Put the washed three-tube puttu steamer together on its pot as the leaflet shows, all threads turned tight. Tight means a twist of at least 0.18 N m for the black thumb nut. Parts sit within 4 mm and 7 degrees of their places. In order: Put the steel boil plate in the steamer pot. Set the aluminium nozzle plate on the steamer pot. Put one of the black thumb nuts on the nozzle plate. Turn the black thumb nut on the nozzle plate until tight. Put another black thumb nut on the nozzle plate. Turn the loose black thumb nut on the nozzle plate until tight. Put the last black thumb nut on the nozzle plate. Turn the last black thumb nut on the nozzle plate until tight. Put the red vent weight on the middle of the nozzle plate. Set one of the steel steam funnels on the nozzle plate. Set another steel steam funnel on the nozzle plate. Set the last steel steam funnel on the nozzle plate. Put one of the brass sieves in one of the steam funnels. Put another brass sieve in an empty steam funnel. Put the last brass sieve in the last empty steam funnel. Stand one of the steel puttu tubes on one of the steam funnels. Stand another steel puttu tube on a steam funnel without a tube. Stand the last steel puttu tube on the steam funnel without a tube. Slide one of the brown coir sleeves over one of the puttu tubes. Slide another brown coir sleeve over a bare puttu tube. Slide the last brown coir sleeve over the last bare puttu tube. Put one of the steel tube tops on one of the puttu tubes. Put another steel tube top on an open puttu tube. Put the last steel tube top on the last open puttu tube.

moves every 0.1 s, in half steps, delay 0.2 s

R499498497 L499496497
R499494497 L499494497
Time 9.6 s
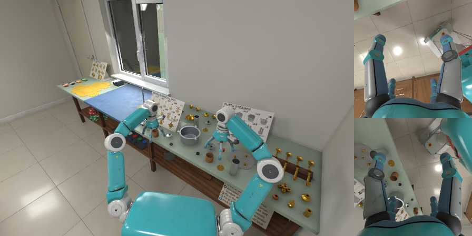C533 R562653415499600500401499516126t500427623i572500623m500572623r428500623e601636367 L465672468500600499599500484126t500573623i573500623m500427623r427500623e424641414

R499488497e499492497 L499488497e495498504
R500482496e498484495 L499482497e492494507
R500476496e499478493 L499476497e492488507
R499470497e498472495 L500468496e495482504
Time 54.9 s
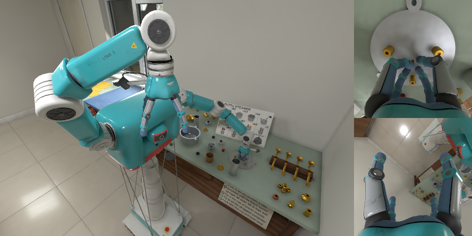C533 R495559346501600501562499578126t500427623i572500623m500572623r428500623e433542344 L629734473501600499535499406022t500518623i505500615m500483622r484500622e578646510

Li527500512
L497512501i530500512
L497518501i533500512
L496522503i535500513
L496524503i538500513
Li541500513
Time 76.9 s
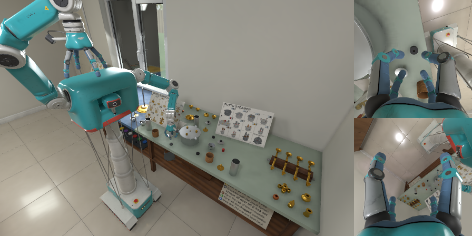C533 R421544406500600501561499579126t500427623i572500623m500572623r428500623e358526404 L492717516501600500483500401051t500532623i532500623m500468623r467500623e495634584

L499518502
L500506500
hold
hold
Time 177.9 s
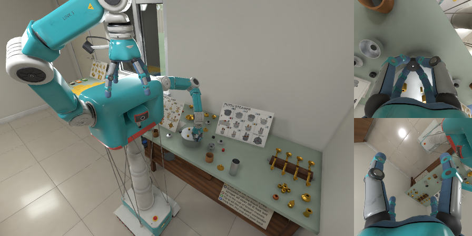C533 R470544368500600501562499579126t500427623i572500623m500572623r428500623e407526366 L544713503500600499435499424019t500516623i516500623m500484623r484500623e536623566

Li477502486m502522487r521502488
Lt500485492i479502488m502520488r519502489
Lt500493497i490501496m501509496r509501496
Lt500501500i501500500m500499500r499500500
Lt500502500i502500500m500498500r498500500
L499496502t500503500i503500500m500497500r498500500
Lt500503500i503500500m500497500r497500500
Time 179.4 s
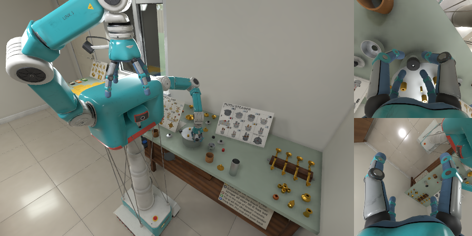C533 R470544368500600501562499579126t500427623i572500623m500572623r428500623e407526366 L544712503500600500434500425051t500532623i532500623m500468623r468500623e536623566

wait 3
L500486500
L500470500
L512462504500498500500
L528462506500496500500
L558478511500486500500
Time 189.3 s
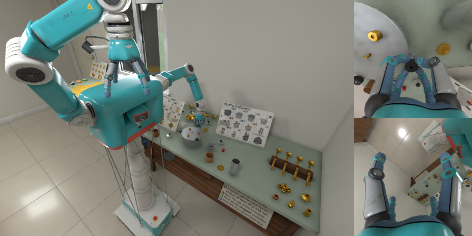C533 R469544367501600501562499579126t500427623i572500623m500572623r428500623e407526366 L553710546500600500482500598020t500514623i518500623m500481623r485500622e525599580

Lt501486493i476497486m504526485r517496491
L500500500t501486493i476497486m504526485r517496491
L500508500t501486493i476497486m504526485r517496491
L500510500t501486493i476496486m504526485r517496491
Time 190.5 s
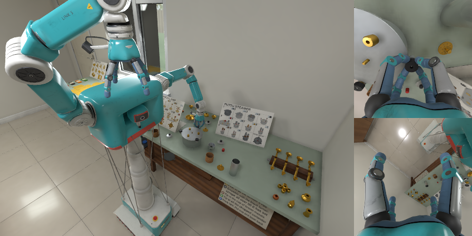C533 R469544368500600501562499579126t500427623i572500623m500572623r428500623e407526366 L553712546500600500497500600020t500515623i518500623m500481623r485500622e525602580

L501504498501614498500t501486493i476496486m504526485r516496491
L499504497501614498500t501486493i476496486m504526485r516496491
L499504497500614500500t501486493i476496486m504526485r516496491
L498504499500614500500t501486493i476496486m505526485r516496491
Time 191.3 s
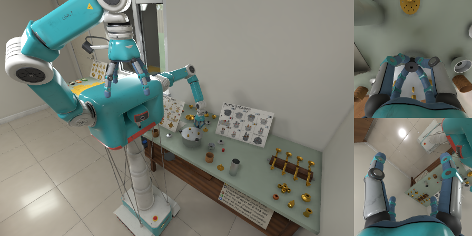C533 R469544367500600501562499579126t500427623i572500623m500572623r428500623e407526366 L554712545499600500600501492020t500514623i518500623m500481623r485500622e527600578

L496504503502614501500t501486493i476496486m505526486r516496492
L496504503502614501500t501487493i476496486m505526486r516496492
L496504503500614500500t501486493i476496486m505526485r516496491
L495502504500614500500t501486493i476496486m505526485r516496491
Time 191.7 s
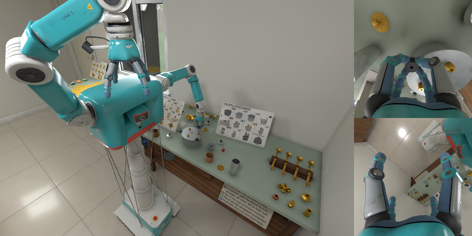C533 R469544367500600501562499579126t500427623i572500623m500572623r428500623e407526366 L553712544500600500560500420020t500515623i518500623m500481623r485500622e528599578

L497502505500616500500t501487493i476496486m505526485r516496491
L497504505500616500500t501486493i476496486m505526485r516495492
L499502506501614498500t501486493i476496486m505526485r516495492
L499502506501614498500t501486493i476496486m505526485r516495492
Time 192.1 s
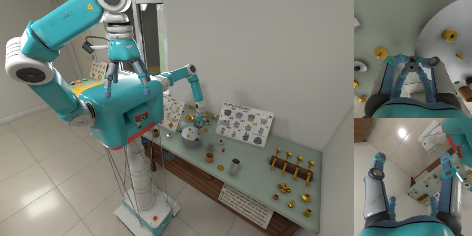C533 R469544367500600501562499579126t500427623i572500623m500572623r428500623e407526366 L553712544500600500478500402020t500515623i518500623m500481623r484500622e529598577

L502504505502614501500t501486493i476496486m505526485r516495492
L502502505502614501500t501486493i476496486m505526485r516495492
L502502505500614500500t501486493i476496486m505526485r516495492
L504502505501614498500t501486493i476496486m505526485r516495492
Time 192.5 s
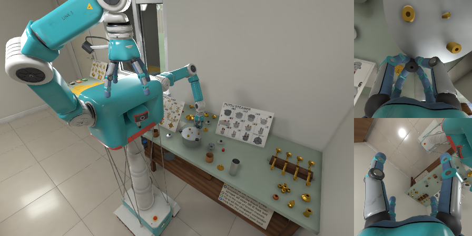C533 R469544367500600501562499579126t500427623i572500623m500572623r428500623e407526366 L552712545500600500412500452020t500515623i518500623m500481623r484500622e530598577

L504502505501614498500t501486493i476496486m505526485r516495492
L505502503501614498500t501486493i476496486m505526485r516495492
L504502502502598501500t501486493i476496486m505526485r516495492
L504502502502570501500t501486493i476496486m505526485r516495492
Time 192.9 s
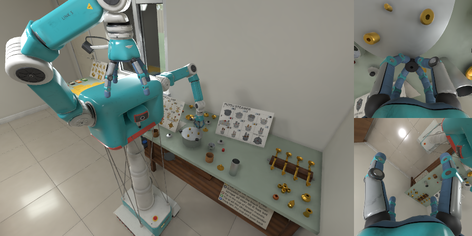C533 R469544367500600501562499579126t500427623i572500623m500572623r428500623e407526366 L552712546500600499406501535020t500515623i518500623m500481623r485500622e530597576

L504502500500540500500t501487493i476496486m505526485r516495492
L502502501t501487493i476496486m505526485r516495492
Lt501486493i476496486m505525485r516495492
L502502501500502500500t501487493i476495486m505526485r515495492
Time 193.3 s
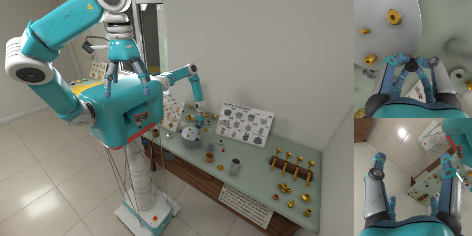C533 R469544367500600501562499579126t500427623i572500623m500572623r428500623e407526366 L553712546500600499431500572020t500515623i518500623m500481623r485500622e531597576

Lt501487493i476495486m505526485r515495492
Lt501487493i476495486m505526485r515495492
L503502499t501493497i487497494m503514494r508497497
Lt500500501i499500500m500501500r501500500
L502502496t500501500i501500500m500499500r499500500
Lt500502500i502500500m500497500r497500500
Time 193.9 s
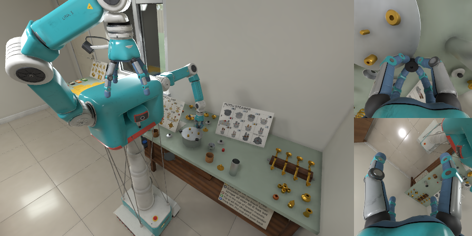C533 R469544368500600501562499579126t500427623i572500623m500572623r428500623e407526366 L553712546500600499431500573022t500516624i519500623m500480623r484500623e531597576

L500502496500474500500t500503499i503500500m500496500r496500500
L499502497500428500500t500508499i507500500m500493500r492500500
L498500499498398499500t500508499m500496500
L499498502500388500500i502500500m500499500r495500500
L499496502500386500500t500502500e500500500
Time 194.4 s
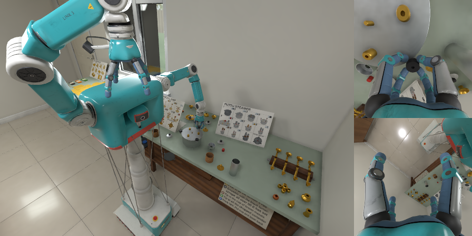C533 R470544368500600501562499579126t500427623i572500623m500572623r428500623e407526366 L553713545500600500415500553031t500520624i523500623m500476623r480500623e531598576

L499496502500386500500i499500500
L500498500498386499500t500499500
L499498502497386501500
L499498502499386502500
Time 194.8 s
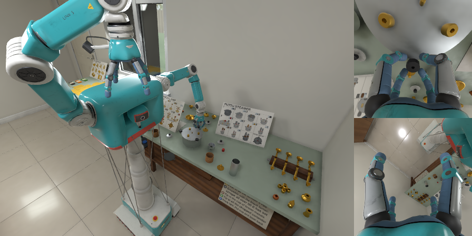C533 R470544368500600501562499579126t500427623i572500623m500572623r428500623e407526366 L553713545500600500404500471038t500526623i525500623m500475623r475500623e530598576

L500498500500386500500
L500498500500386500500
L500498500500388500500
L497498501500386500500
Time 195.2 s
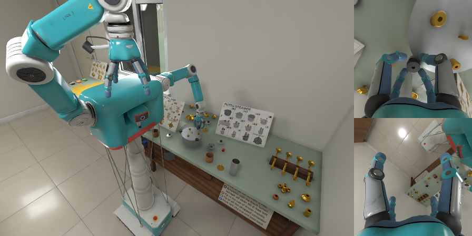C533 R470544368500600501562499579126t500427623i572500623m500572623r428500623e407526366 L553713545500600500460500408037t500525623i525500623m500475623r475500623e529599577

L497498501498386499500e500500500
L500498500498386499500
L500498500500386500500
L497498501499386502500
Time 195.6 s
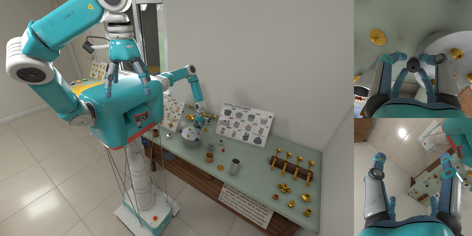C533 R470544368500600501562499579126t500427623i572500623m500572623r428500623e407526366 L553713545500600500544500410037t500525623i525500623m500475623r475500623e529599577

L500498500497388501500
L499498502500386500500
L499498502500386500500
L500498500500386500500
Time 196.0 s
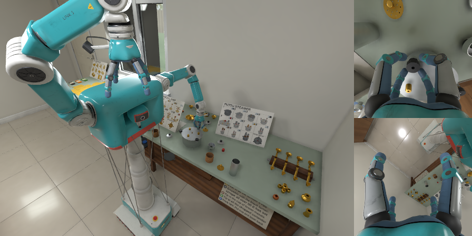C533 R470544368500600501562499579126t500427623i572500623m500572623r428500623e407526366 L553713545499600499597500475037t500525623i525500623m500475623r475500623e528600578

L500498500500386500500
L500498500498386499500
L499498502497386501500e496504503
L499496502499386502500
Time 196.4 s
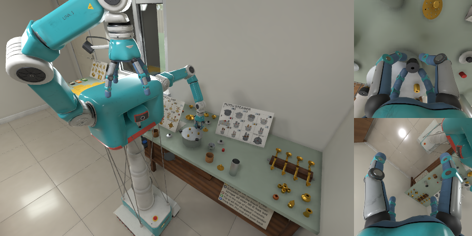C533 R470544368500600501562499579126t500427623i572500623m500572623r428500623e407526366 L553713545500600500582500557037t500525623i525500623m500475623r475500623e526601579

L500496500500386500500
L498498499500402500500
L497498501500432500500
L499498502500462500500
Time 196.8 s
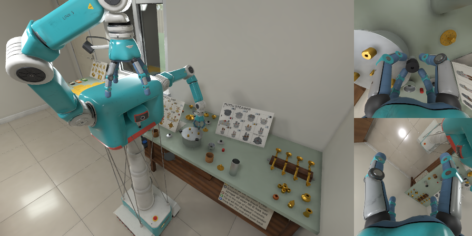C533 R470544368500600501562499579126t500427623i572500623m500572623r428500623e407526366 L553713545500600499509501600037t500525623i525500623m500475623r475500623e525602580

L500498500500484500500
L500498500
hold
hold
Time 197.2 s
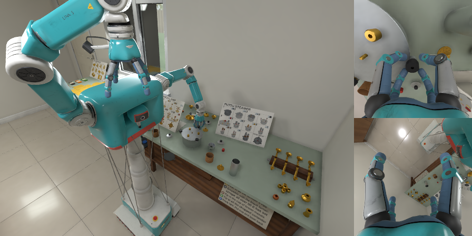C533 R470544368500600501562499579126t500427623i572500623m500572623r428500623e407526366 L553713545500600500475500597037t500525623i525500623m500475623r475500623e524603581

L501496498t500495500i495500500m500505500r504500500
hold
L501496498t500495500i495500500m500505500r504500500
L501496498t500495500i495500500m500506500r505500500
Lt500495500i495500500m500506500
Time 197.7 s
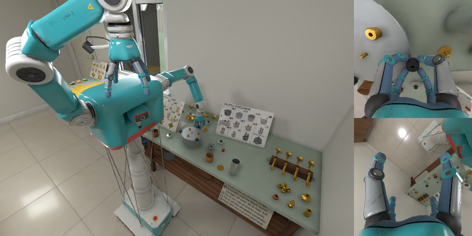C533 R470544368500600501562499579126t500427623i572500623m500572623r428500623e407526366 L553713545500600500475500597029t500521623i522500623m500479623r478500623e524603581

L498496499500508500500t500499500i497500500m500506500r505500500
L500498500500548500500t500501499i500500499m500506499r505500500
L500498500500592500500i500500499m500501499r505500500
L500498500500610500500t500494498i493500497m500506497r504500498
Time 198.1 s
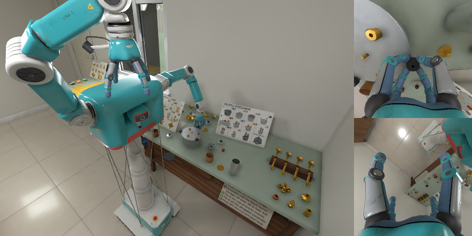C533 R470544368500600501562499579126t500427623i572500623m500572623r428500623e407526366 L553712545500600500482500598023t500520624i519500624m500483624r482500623e525603581

L499498502500614500500t500488496i483500493m500514493r511500494
L499498502501614498500t500486495i480500491m500518491r514500492
L500498500501614498500m500519490r514500492
L502498501500614500500t500487494i479500490m500521489r516500491
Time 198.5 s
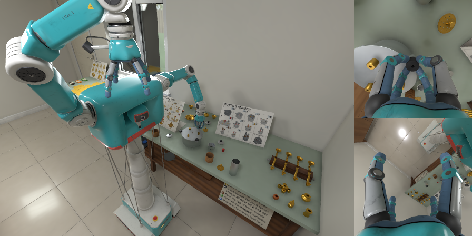C533 R470544368500600501562499579126t500427623i572500623m500572623r428500623e407526366 L553713544499600499560501580020t500518623i519500623m500484624r484500623e526602580

L502498501500614500500t500485492i477500488m501523487r518500489
L502498501501614498500t500484491i476500486m501525485r520500488
L502498501501614498500m501524485
L503498499501616498500m501524485
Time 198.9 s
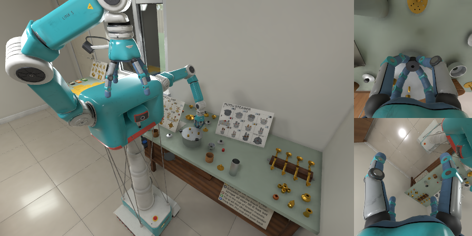C533 R470544368500600501562499579126t500427623i572500623m500572623r428500623e407526366 L553713544499600500600501506019t500517623i518500623m500485623r485500622e527601579

L503498499500616500500m501524486
L503496499500614500500
L500496500500614500500
L500498500501614498500
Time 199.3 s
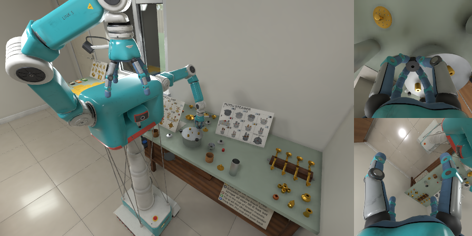C533 R470544368500600501562499579126t500427623i572500623m500572623r428500623e407526366 L553713545499600500569501428019t500517623i518500623m500485623r485500622e528600578

L500498500500614500500
L499498497500616500500
L499498497500614500500
L499498497500614500500i476500487m501524486
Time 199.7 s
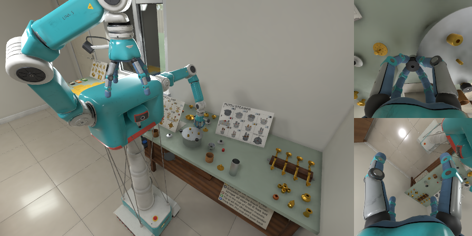C533 R470544368500600501562499579126t500427623i572500623m500572623r428500623e407526366 L553713545500600500490500401019t500517623i518500623m500485623r485500622e529599577

L499498497500614500500m501524486
L497498496500614500500m501524486
L496498498500614500500t500485492m502524485
L496498498500616500500m502524485
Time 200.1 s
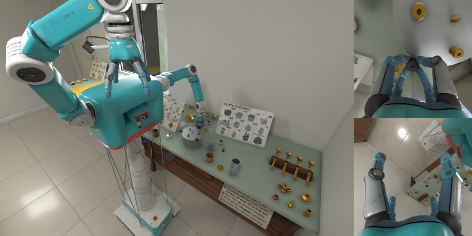C533 R470544368500600501562499579126t500427623i572500623m500572623r428500623e407526366 L554713545500600500418500443019t500517623i518500623m500485623r485500622e530598577

L494498499500616500500i476499486m502524485
L494498499500614500500i476499486m502524485r520499488
L494498499502608501500i476499486m502524485r520499488
L496498500502584501500i476499486m502524485r520499488
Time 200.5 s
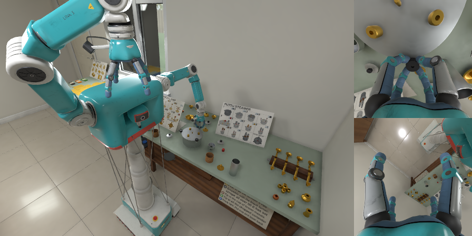C533 R470544368500600501562499579126t500427623i572500623m500572623r428500623e407526366 L554713545501600499404501526019t500517623i518500623m500485623r485500622e530598576

L496498500500554500500i476499486m502524485r520499488
L496498500500526500500i476499486m502524485r520499488
Li476499486m502524485r520499488
Li476499486m502524485r520499488
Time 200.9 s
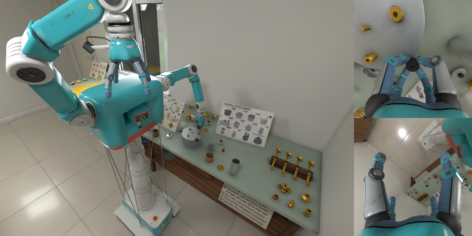C533 R470544368500600501562499579126t500427623i572500623m500572623r428500623e407526366 L554713544500600499431501573019t500517623i518500623m500485623r485500622e531597576

Li476499486m502524485r520499488
Lt500488495i482499491m502519490r515499492
L493498501t500496498i493500497m501507497r505500497
Lt500501500i501500500m500499500r499500500
L493498501t500502500i502500500m500498500r498500500
L493498501500492500500t500503500i503500500m500497500r498500500
